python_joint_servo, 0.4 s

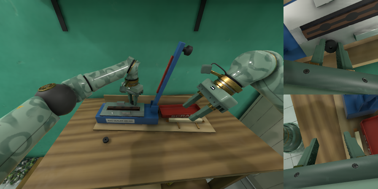R joints 78 51 -39 114 -111 114 -65, 458 -173 185, 2 58 -81, 100 -2 1, 55. L joints 103 7 -84 53 -133 118 152, 626 61 88, 0 1 -100, 57 82 0, 24. Torso joints 242. Base. Head 1 34. Camera 197 2 434, 83 2 -56, 2 -100 0
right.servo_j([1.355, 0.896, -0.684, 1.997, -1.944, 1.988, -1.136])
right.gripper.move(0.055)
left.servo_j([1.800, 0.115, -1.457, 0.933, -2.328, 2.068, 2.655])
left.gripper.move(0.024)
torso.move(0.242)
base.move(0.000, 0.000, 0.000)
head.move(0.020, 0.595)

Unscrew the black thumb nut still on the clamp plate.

left.servo_j([1.804, 0.118, -1.469, 0.940, -2.312, 2.056, 2.568])
left.gripper.move(0.000)
